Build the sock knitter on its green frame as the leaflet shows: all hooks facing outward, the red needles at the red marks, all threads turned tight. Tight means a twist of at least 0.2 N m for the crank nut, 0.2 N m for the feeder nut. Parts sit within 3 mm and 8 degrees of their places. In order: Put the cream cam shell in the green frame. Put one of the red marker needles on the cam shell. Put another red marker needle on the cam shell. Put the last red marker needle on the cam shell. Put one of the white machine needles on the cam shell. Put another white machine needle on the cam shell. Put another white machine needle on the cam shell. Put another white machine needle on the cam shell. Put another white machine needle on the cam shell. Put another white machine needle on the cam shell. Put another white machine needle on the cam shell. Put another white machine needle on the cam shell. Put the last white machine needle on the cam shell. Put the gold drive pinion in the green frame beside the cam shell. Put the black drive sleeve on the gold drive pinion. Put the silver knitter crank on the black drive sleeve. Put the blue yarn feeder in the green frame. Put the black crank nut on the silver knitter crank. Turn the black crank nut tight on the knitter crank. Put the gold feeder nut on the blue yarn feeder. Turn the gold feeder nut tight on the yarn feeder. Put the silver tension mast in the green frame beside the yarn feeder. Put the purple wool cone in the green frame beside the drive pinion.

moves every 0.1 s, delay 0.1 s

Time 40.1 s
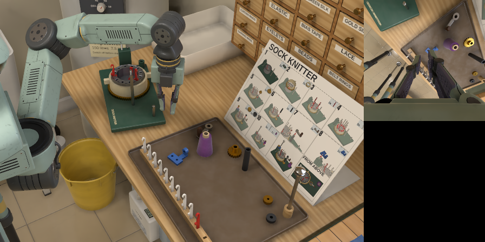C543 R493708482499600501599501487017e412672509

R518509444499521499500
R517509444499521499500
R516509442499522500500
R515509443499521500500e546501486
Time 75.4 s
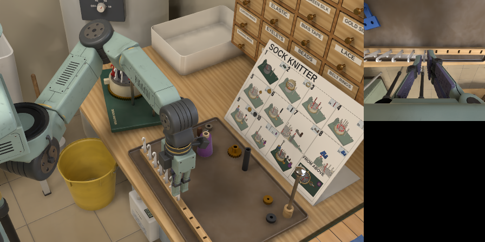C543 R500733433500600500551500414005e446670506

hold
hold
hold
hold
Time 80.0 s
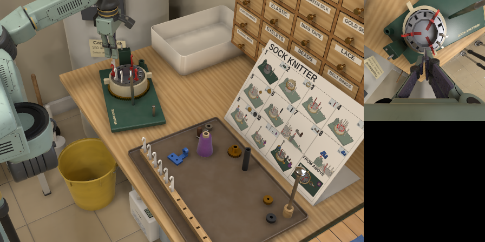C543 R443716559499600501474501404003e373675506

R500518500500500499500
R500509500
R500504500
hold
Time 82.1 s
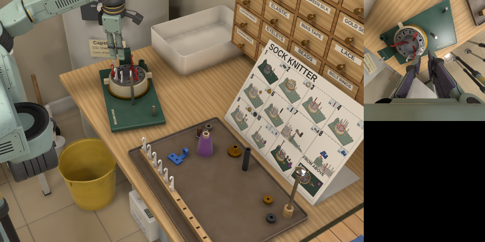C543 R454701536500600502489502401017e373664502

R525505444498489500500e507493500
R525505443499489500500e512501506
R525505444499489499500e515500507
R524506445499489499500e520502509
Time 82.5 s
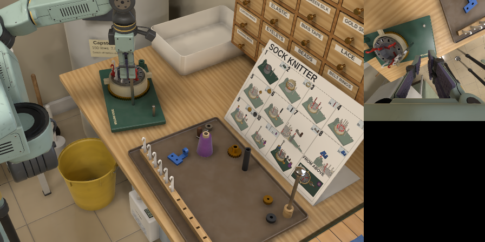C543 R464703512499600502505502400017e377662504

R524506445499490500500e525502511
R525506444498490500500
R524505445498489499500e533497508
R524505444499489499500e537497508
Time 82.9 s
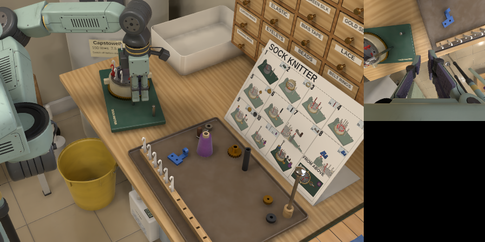C543 R474705489499600501520501402017e390661507

R524506445499490499500e544500508
R524506445499490500500e548499506
R524507446499490500500e553502504
R523509448499490499500e556507502
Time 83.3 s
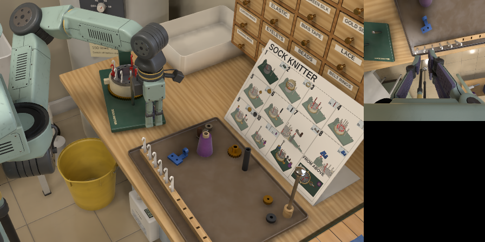C543 R484708465499600501535501406017e410660509

R522514451499491499500e553509500
R519521457499492499500e549511498
R515528466499493499500e542518499
R510531478499495499500e528518500
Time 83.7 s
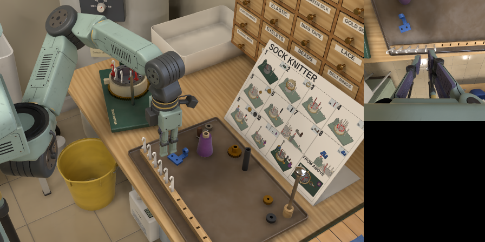C543 R493715445500600501547501412017e432664509

R505527489
R502519495
R501509499500500500500
R500503500
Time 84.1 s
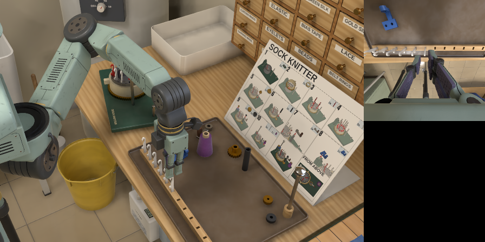C543 R495725441500600500550500413017e436668509

hold
hold
R500504500
R500509500
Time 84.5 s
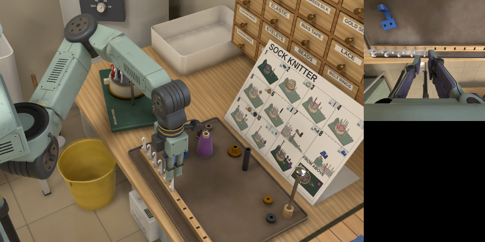C543 R495726441500600500550500413017e436668509

R500514500
R500516500
R500513499
R500508500
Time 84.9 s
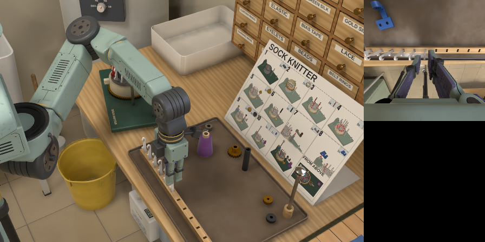C543 R495732441500600500550500413017e437670510

R500503500
R500501500
hold
R500500500500500500483
hold
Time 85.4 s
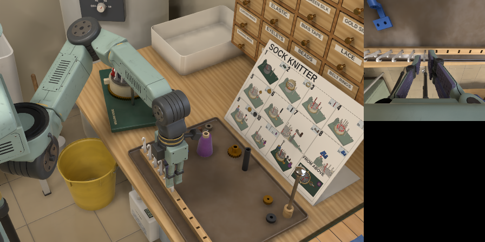C543 R495733441500600500550500413017e437671510

hold
hold
hold
hold
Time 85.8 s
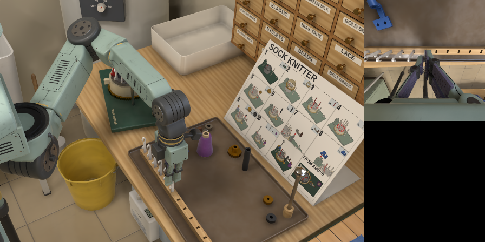C543 R495733441500600500550500413003e437671510

hold
hold
hold
hold
R500492500
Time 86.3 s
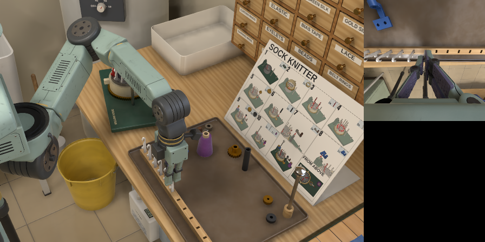C543 R495733441500600500550500413003e437671510

R500482501
R501468503500499500500
R501458507500498500500
R503455516500495500500
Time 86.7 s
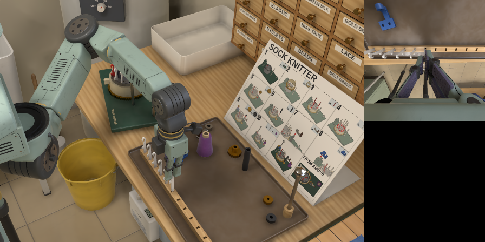C543 R496723442500600500551500414003e434666509

R506459528500491500500e484490500
R509470541500488501500
R511479551500485501500
R512487557500483500500
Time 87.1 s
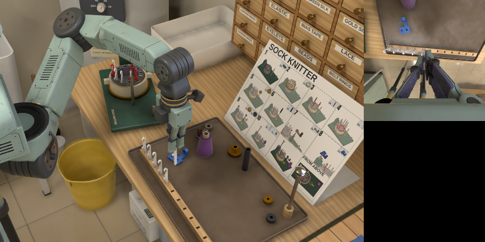C543 R498708455500600500562500422003e426663510

R512492558501482500500
R509494561501481500500
R506495561501481500500
R499495560501481500500
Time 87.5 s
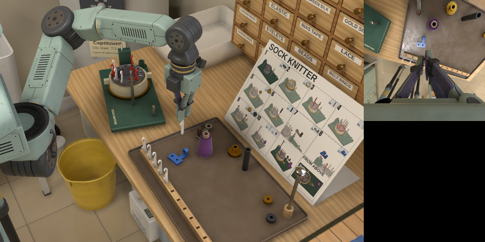C543 R502704480500600499581500441003e419663511

R493494561501480500500
R484494558501480499500e477502502
R477494554501480500500
R470495551501480500500
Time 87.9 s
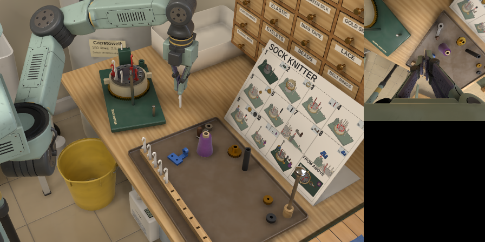C543 R498701505500600499594500467003e409664511

R464495548501481500500
R459495544501481500500
R455494542500482501500
R454495539500482501500
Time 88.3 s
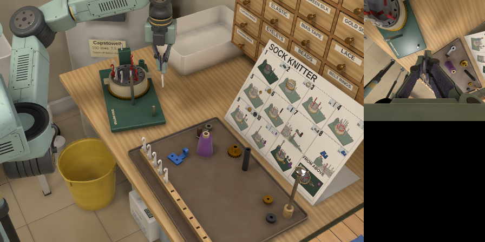C543 R482699525500600500600500495003e394663509

R455497537500483501500
R458503534500484501500
R464511529500487500500
R477523519501491500500e482515500
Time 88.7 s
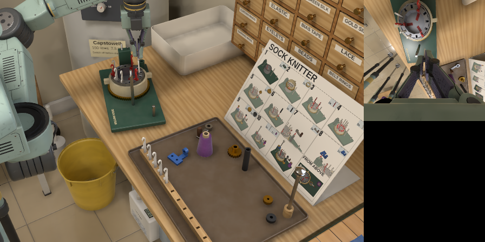C543 R463699540500600499598500519003e382664507

R488530511
R495528504500498501500
R499519501
R500510500
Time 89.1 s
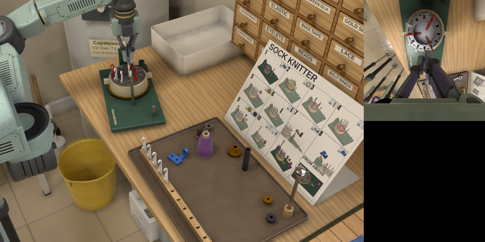C543 R458710545499600499597501526003e379670508

hold
hold
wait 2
R501501499
R501504499
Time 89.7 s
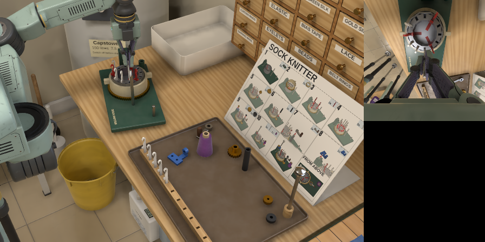C543 R458712545499600499597501526003e379671508

R500509500500500501500
R500513500
R500518500
R500521500
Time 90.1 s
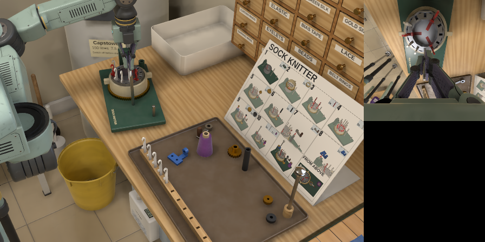C543 R458716544498600499597502526003e378673508

R500518500
R500510500
R500504500
hold
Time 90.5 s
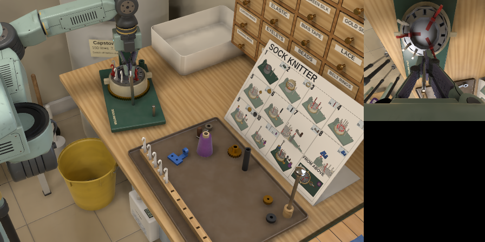C543 R458722544499600499597502526003e377675509

hold
R500500500500500500510
R500500500500500500506
hold
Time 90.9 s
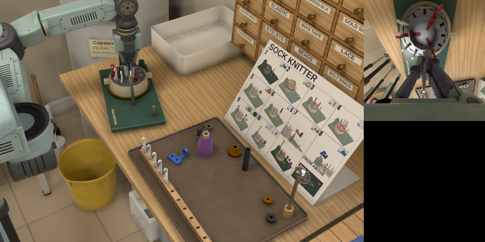C543 R458722544499600499597502526009e378675509

hold
hold
hold
R500492500
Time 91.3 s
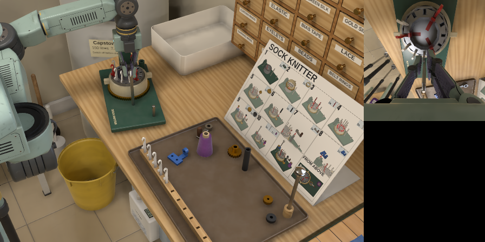C543 R458722544499600499597502526012e378675509

R500482499
R501468496500502500500
R503459491500504500500
R507456480500508500500
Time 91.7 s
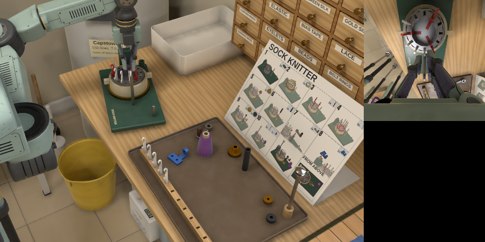C543 R458713543499600499597501524012e378672508

R511462469500512500505
R514476459500516500500
R516489451500519500500
R518500447500520500500
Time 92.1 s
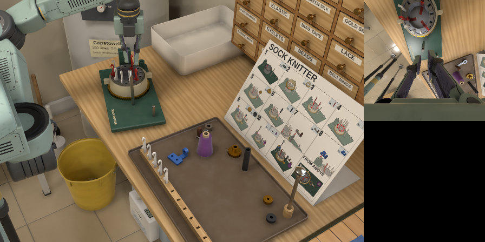C543 R464699526499600501600501501017e381664506

R519506445499522500500e510505506
R519512446499522500500
R519515446499521500500
R518516446499520500500
